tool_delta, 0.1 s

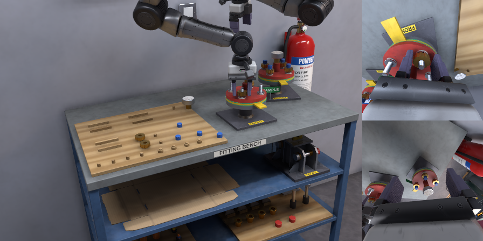R 240 317 1628, 7 99 14, 61 -16 78, 94. L 188 478 1256, 0 100 -1, -100 0 8, 41. Base. Camera 609, -2 42 91, 100 6 0

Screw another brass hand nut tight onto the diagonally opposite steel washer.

R500500500 L500499499500500488506 B500500500
